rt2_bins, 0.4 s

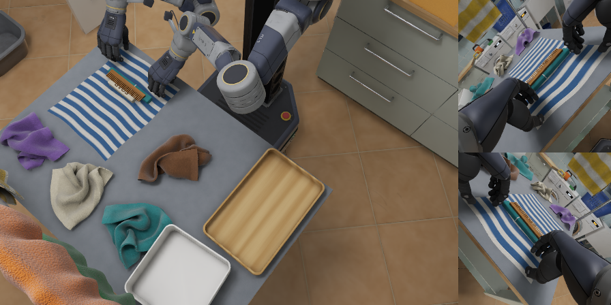R 360 -258 31, 4 1 -100, 95 30 4, 32, tips 15 24 125, 21 70 125, 4 70 126, -12 71 122, -27 73 109. L 366 -72 30, 4 -1 -100, -95 31 -4, 32, tips 15 -23 124, 21 -71 125, 4 -70 125, -13 -71 122, -28 -73 109. Base. Camera 766 494 1099, -30 -23 -93, -61 79 0

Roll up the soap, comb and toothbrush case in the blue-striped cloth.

0 127 128 119 127 129 130 171 128 128 128 128 128 128 128 128 128 128 128 128 128 128 128 128 128 118 128 128 128 170 128 128 128 128 128 128 128 128 128 128 128 128 128 128 128 128 128 128
